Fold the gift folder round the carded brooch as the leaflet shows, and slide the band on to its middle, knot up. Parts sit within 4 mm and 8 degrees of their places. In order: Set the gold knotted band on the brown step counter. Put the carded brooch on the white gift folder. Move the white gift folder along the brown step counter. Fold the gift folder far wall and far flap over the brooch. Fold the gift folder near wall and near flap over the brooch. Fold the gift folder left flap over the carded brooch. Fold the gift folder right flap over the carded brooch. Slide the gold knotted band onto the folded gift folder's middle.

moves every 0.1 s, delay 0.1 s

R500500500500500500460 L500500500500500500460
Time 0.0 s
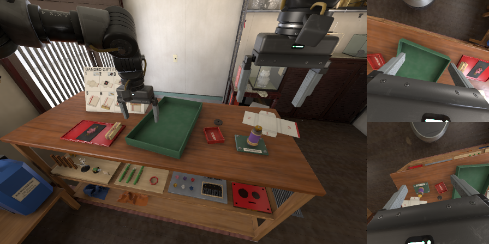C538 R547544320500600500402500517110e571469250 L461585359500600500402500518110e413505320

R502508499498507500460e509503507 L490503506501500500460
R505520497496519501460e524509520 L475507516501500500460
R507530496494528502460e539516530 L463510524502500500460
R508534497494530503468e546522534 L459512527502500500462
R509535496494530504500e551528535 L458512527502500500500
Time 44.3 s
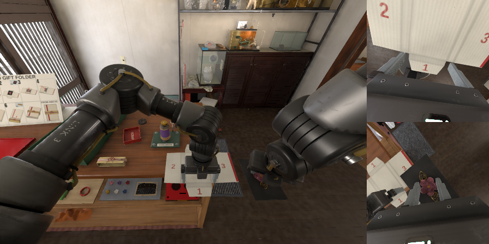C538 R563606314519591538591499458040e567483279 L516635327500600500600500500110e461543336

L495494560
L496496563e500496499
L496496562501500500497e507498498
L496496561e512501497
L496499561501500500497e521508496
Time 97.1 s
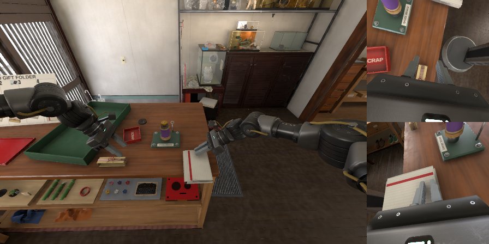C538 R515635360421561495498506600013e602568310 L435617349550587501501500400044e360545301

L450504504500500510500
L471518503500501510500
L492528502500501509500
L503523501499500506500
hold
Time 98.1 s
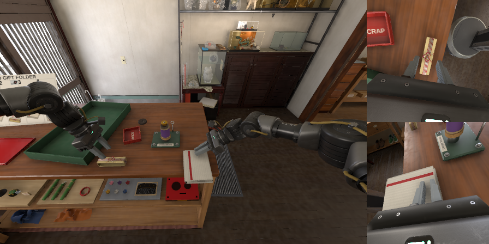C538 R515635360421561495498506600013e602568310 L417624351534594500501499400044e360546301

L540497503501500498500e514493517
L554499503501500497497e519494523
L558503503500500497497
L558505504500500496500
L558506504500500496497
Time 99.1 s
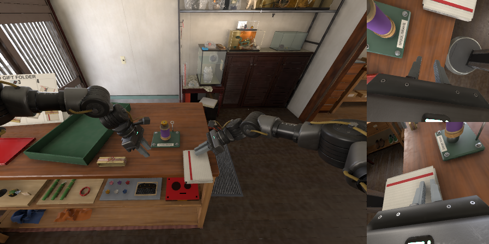C538 R515635360421561495498506600013e602568310 L465627354543591500502500400032e384545324

L558507504501500496497
L556511503500499496500
L551515503500499497497
L541519502501500497500
L529519502501500497497
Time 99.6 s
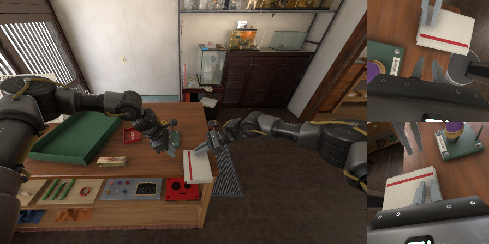C538 R515635360421561495498506600013e602567310 L493632355547588501502499400023e404550335

L515515501
L507509500500499498497
L504505500
L504505500500500500496
L505505500
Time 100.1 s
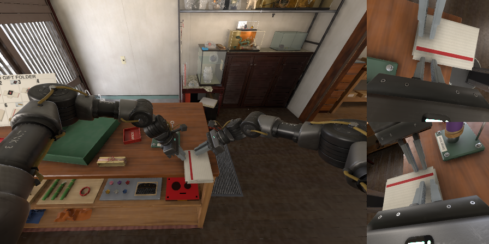C538 R515635360421561495498506600013e602568311 L501638356550586502503500400017e411556338

L504505500
hold
L501504500
L498499500
L495493499
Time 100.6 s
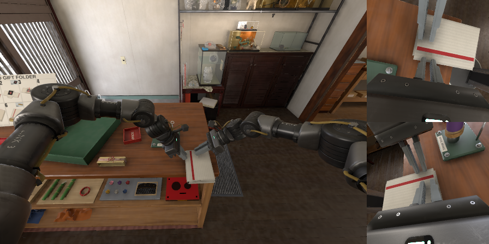C538 R515635360421561495498506600013e602568311 L503638356550586502503500400012e412556338

L490488499e492487497
L488485500
L491490500
hold
hold
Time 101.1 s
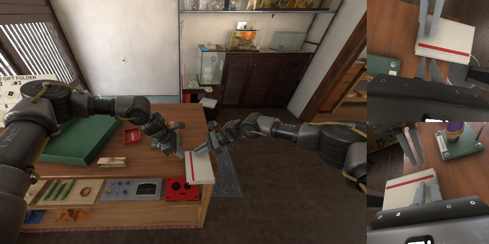C538 R515636360421561494498506600013e602568311 L499634356550587501503500400013e409553337

hold
hold
L500498496498488504532
L500496492496476508500
L501494488495469509500
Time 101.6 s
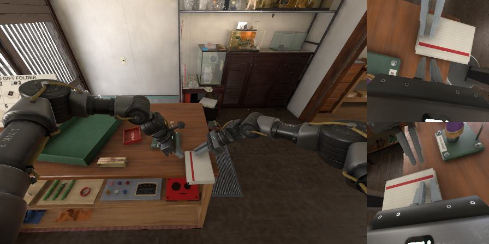C538 R515636360421561494498506600013e602568310 L499634355548588503508499400013e409552337

L502493486494468509500
L503493485493468508500
L504493483492468508500e534481503
L506496483490468507500
L510499484490469506500
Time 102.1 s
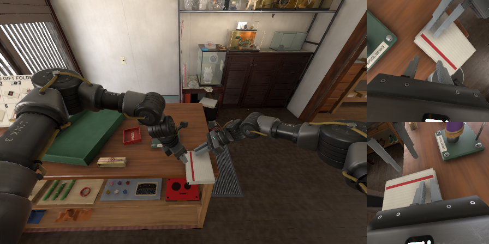C538 R515636360421561494498506600013e602568310 L500630348530594514559494419045e421544339

L512503487489469504500
L512506490489468503500
L510506493489468502500
L510505494489468501500
L509505496489469500500
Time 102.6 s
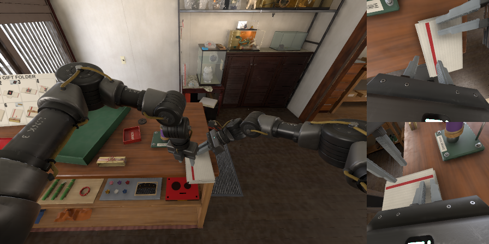C538 R515635360421561495498506600013e602567310 L505631342516598508592488464045e436543340

L507506497489471499500
L504509498493481498500
L501513499
L500514500e501508501
L500512500e504504500
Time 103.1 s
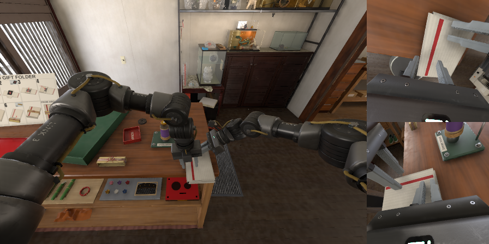C538 R515635360421561495498506600013e602567310 L508635341516599501599484504045e438549340

Le502502500
hold
L500500500500500500500
hold
hold
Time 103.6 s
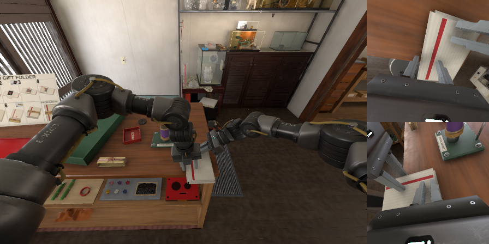C538 R515635360421561495498506600013e602568310 L508638341516599501599484504045e439551341

L500501500
R502499499 L500502500
R513493495
R525487489501500500500
R536489479502499500500
R540496469503499500500
R538507465503499500500
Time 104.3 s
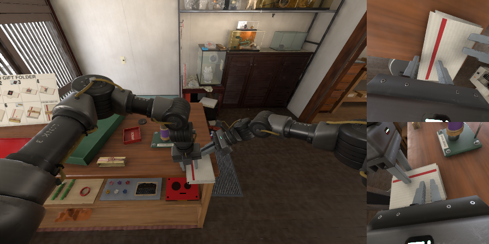C538 R523632356421562495498505600013e611565306 L508638341516599501599484504045e439551341

R531513468
R518519477502499500500
R506521487502499500500
R496515494
R491506498
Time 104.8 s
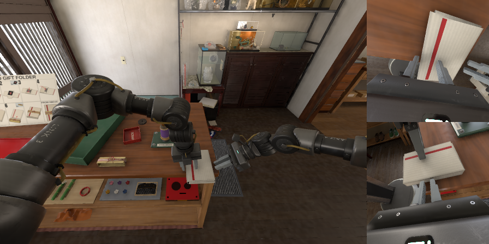C538 R536638342421562497497500600013e625567296 L508638341516599501599484504045e439551341

R489501500
R490500500
R489500500
R489500500
hold
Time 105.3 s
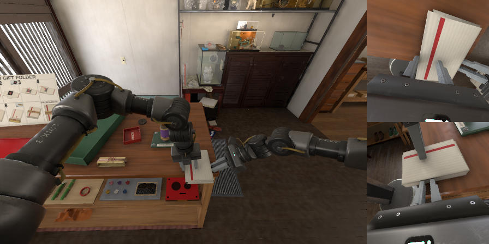C538 R532640342422562497497500600013e623569297 L507638341516599501599484504045e439551341

R493500499500499501500
hold
R496500499
R502499500e501495499
R507496501
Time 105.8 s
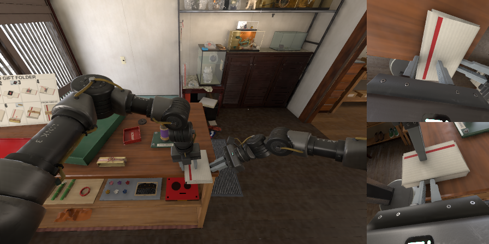C538 R531640342421562497496500600013e623569298 L507638341515599501599484504045e438551341

R507485507499500500500
R501475514498500500500
R488477527498500500500
R476487536497500500500
R468496538497500500500
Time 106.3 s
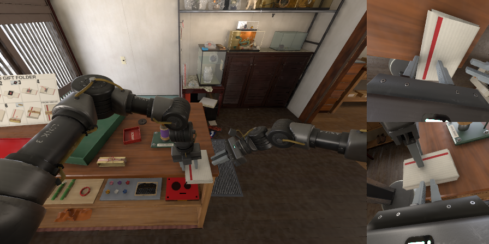C538 R531633347421561496496502600013e620563300 L507638341516599501599484504045e439551341

R465502533498500499500
R468506521498500499500
R473507510498501500500
R484509502
R493509500
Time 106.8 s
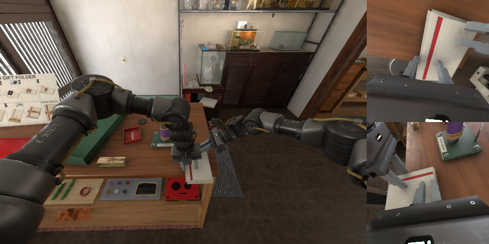C538 R516633360421562493496507600013e602565311 L508638341516599501599484504045e439551341

R499506500500500500500
R500503500
hold
hold
L499495500
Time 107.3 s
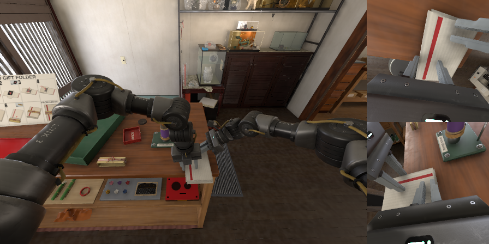C538 R514635360421561493496507600013e600567311 L508638341516599501599484504045e439551341

L495488500500502501500
L479481501502510501500
L461480501504518502500
L447482503506523502500
L442485505506525501500
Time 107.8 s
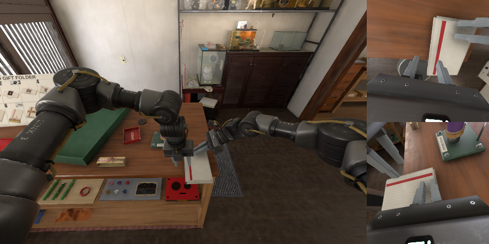C538 R514635360421561493496507600013e600567311 L497631341515599502598486487045e431546340

L440487506506526501500e441486486
L442488506506525501500e442488482
L442488506506525500500e441490477
L441488506506525500500
L441488507505525499500
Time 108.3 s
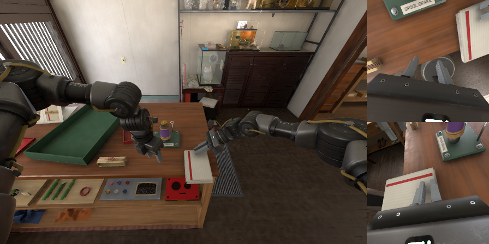C538 R514635360421561493496507600013e600567311 L468624344516598507583490445045e402539333

L440488506505525499500
L441488507505525498500
L442488506506525497500
L442488506505525497500
L442489506505525497500e462506460
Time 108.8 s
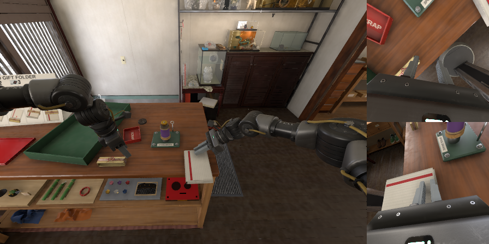C538 R514635360421561493496507600013e600567311 L439618347523597508552494415045e373541314

L442493507505525497500e468508463
L447501507504526496500e475509470
L468517505503525496500
L491529504503524496500
L502525501502516497500
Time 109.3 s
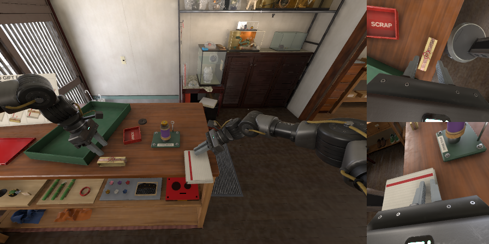C538 R514635360421561493496507600013e600567311 L416620351533594502511499401045e359546299

L503511501
L501501500501501500500
hold
hold
hold
